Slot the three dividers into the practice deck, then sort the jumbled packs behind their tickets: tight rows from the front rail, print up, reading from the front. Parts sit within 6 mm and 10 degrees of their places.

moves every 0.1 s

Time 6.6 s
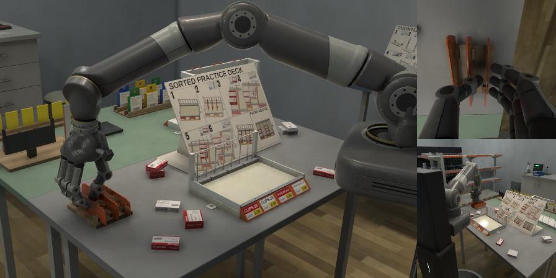C522 R422655534496600496429494430013t500481676i530517678m500517678r470517678e516547540

R500505501t500505500i500495500m500495500r500495500
Rt500505500i500495500m500495500r500495500
Rt500505500i500495500m500495500r500495500
Rt500505500i500495500m500495500r500495500
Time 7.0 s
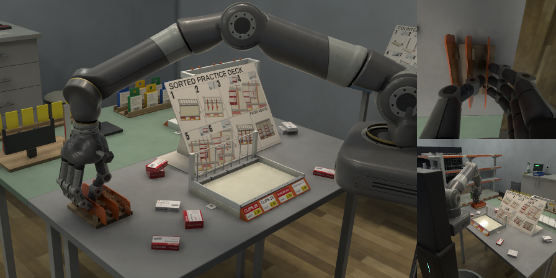C522 R422656535496600496429494430002t500486676i530512678m500512678r470512678e516547540

Rt500505500i500495500m500495500r500495500
Rt500501499i500499499m500499499r500499499
Rt500509495i500496497m500496497r500496497
Rt500517491i500492496m500492496r500492496
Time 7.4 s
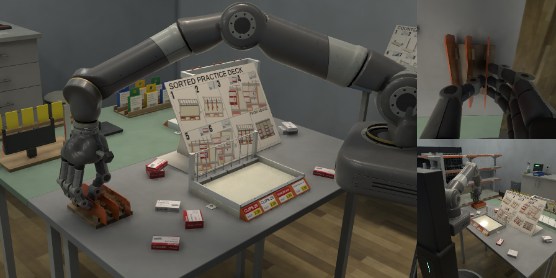C522 R422656535496600496429494430000t500488675i530510678m500510678r470510678e516547540

Rt500521489i500489495m500489495r500489495
hold
Rt500519491
hold
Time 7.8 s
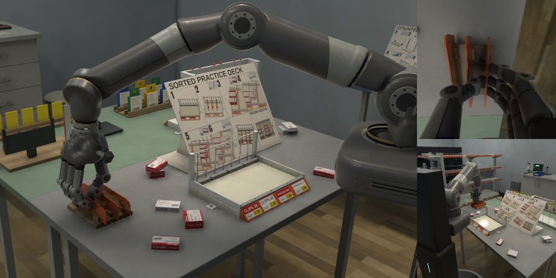C522 R422656535496600496429494430000t500489675i530510677m500510677r470510677e516547540

hold
hold
hold
hold
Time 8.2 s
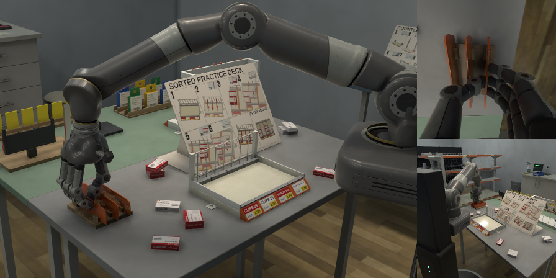C522 R422656535496600496429494430000t500489675i530510677m500510677r470510677e516547540

R500496501
R501492501
R501485500
R500480500
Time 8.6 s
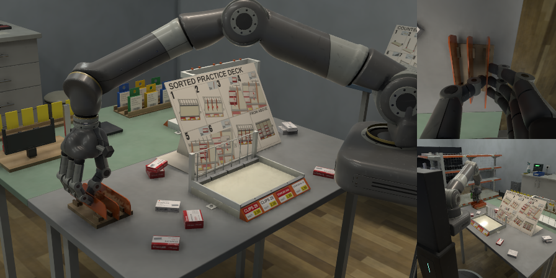C522 R422651535495600496429494430000t500489675i530510677m500510677r470510677e517545540

R502477500
R506477501500503500500
R518480502500512500500
R532486504500521500500
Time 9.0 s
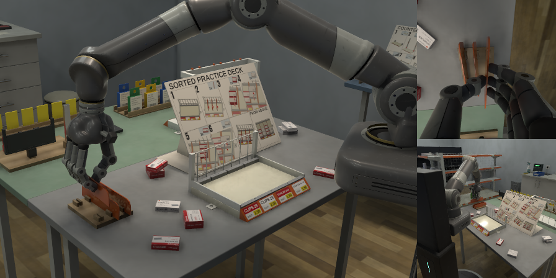C522 R428642535495600496420493440000t500489675i530510677m500510677r470510677e521536540

R544492506500529500500
R550497508500533500500
R555499509500537500500
R560500511500541500500
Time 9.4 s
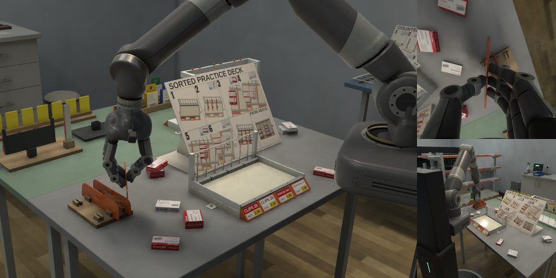C522 R450641540492600500401492489000t500489675i530510677m500510677r470510677e534516538

R563500513501543500500
R564500515501543499500
R563500516501544499500
R563500518501545499500
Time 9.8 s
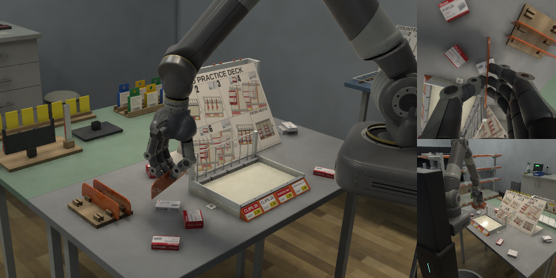C522 R478641547493600506416491553000t500489675i530510677m500510677r470510677e548502531

R562500520501544499500
R561500522501544499500
R560500525501544498500
R559500527501544498500
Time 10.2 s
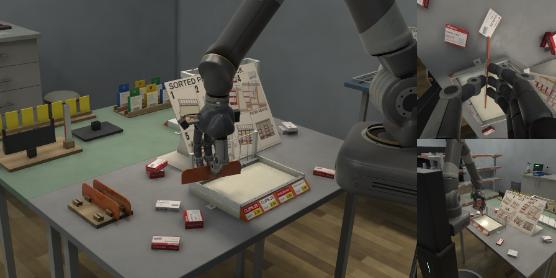C522 R502641556498600509460491591000t500489675i530510677m500510677r470510677e560494527

R557501530501544498500
R556501534501544498500
R552500539501544498500
R548500543500544498500
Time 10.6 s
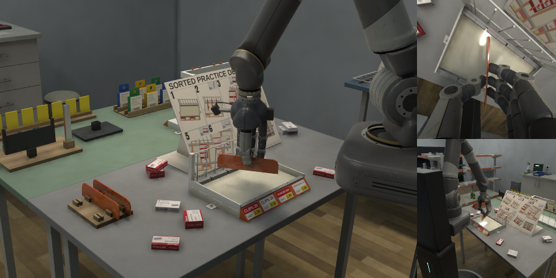C522 R527641571505599509526490596000t500489675i530510677m500510677r470510677e566491529

R540502543500539498500
R528506538501532498500
R516510528501522499500
R507513515501511499500
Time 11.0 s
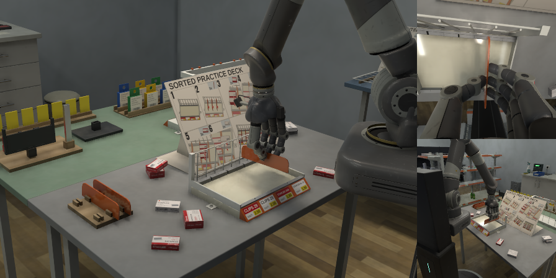C522 R540645588510599504570490571000t500489675i530510677m500510677r470510677e562494536

R502512506
R500508501
R500504500500500500500
R501502500
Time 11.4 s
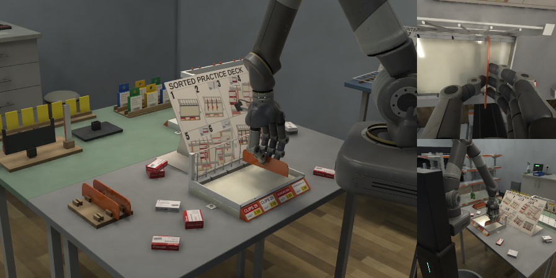C522 R541648589511599504571489570000t500489675i530510677m500510677r470510677e558496538

R500501500
hold
hold
hold
R501501499
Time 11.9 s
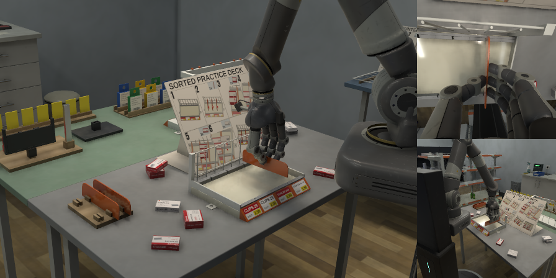C522 R541648589511599505571489570000t500489675i530510677m500510677r470510677e558496538

R501501498
R501501498500499500500
R501501498
R501502499
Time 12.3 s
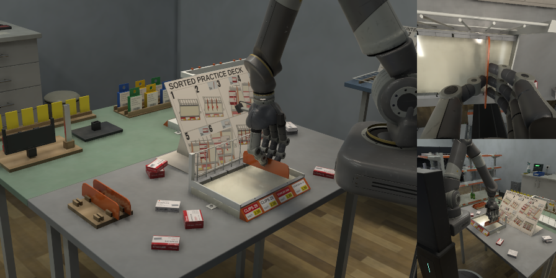C522 R541649588511599505570489570000t500489675i530510677m500510677r470510677e558496538

hold
R500503500
R500505500
R499505501
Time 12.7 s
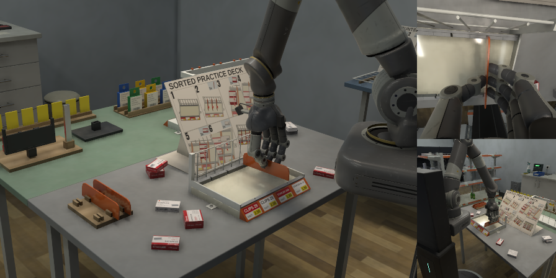C522 R541650588511599505570489570000t500489675i530510677m500510677r470510677e557497539

R498504502
R498504501
R500504500
R500504500
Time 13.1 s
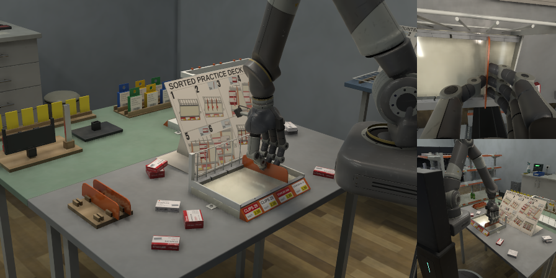C522 R541652588511599505570489570000t500489675i530510677m500510677r470510677e555498540

R500504500
R501504500
R501503499
hold
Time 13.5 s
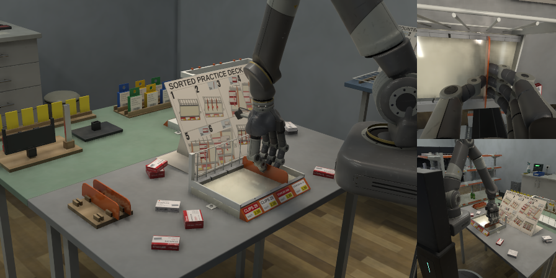C522 R541654588511599505570489570000t500489675i530509677m500510677r470510678e554499541

hold
hold
R500501500t500509496i500495498m500495498r500494498
Rt500499500i500499500m500499500r500499500
Rt500498500i500501500m500501500r500501500
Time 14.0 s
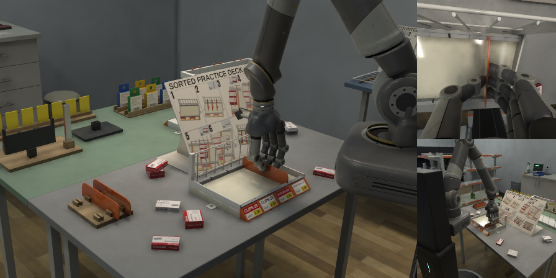C522 R541654588511599505570489570000t500489675i530510677m500510678r470510678e554499541

Rt500498500i500503500m500503500r500503500
Rt500497500i500504500m500504500r500504500
Rt500497500i500504500m500504500r500504500
Rt500497500i500503500m500503500r500503500
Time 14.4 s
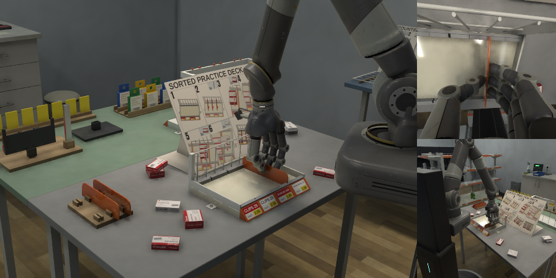C522 R541654588511599505570489570005t500485675i530514677m500514678r470514678e554499541

Rt500497500i500503500m500503500r500503500
Rt500497500
hold
R500498500
R500495500
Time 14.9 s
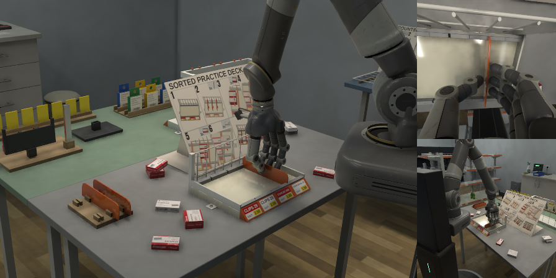C522 R541654588511599505570489570012t500482675i530516677m500516678r470517678e554499541

R500490500
R500485500
R500484499
R499486498
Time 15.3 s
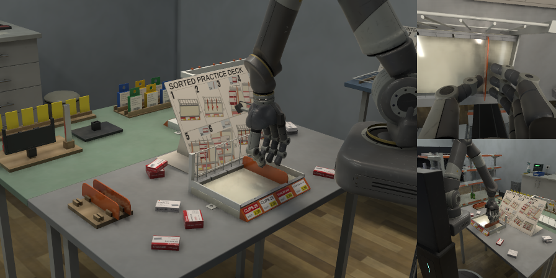C522 R541648588511599505570489570012t500481675i530516677m500517678r470517678e558496538

R493490491
R484495480
R474498468
R463499459500500500500
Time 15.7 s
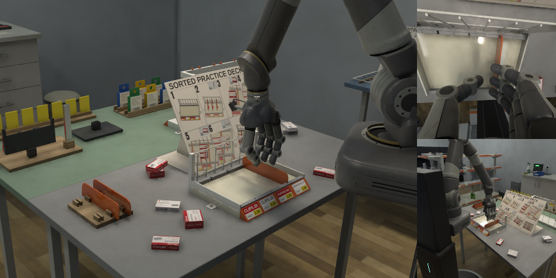C522 R536645581511599505570489570012t500481675i530516678m500517678r470517678e560494531

R457500455500500501500
R453501456
R449500461499500501500
R445500467499500502500
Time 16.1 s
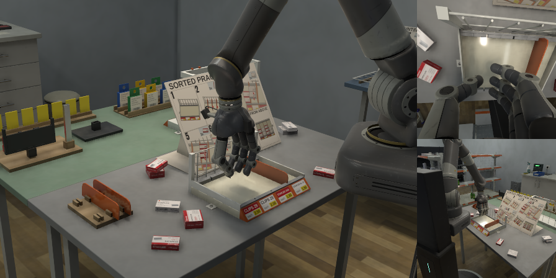C522 R514645560510599505570489570012t500481675i530516678m500517678r470517678e554498520

R441500474
R438500480500500502500
R437500486500500502500
R437500492499500502500
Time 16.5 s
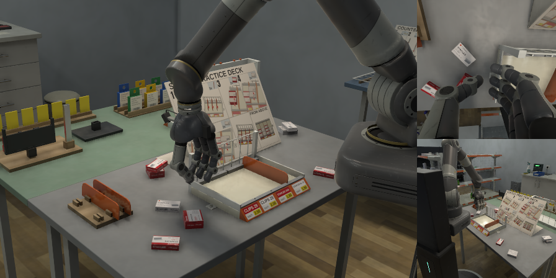C522 R490645551508600505571490570012t500481675i530516677m500517678r470517678e543506513

R436500496499500503500
R435500499
R435500500500500502500
R435500501500500502500
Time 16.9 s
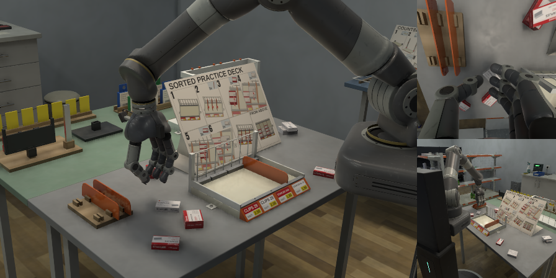C522 R458645548507600505571492570012t500481675i530516677m500517678r470517678e529521513

R442502500
R452504500499500502500
R467506501
R483508503500500502500
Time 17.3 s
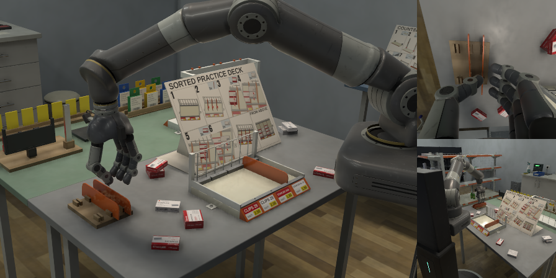C522 R437646547506600504571493570012t500481675i530516677m500517678r470517678e519537517

R494507502
hold
hold
hold
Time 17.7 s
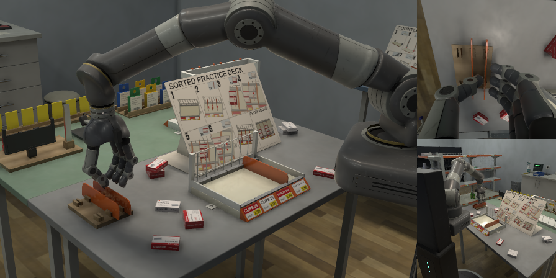C522 R435648547505600504571494570012t500481675i530516677m500517678r470517678e518539517

hold
hold
R501503500
R501507500
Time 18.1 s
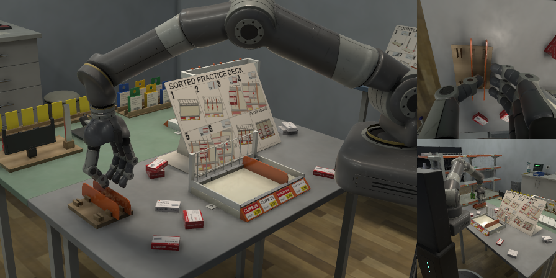C522 R435649547504600504571494570012t500481675i530516677m500517678r470517678e518539517

R501513500
R500516500
R500514500
R500509500t500503500i500497500m500496500r500496500
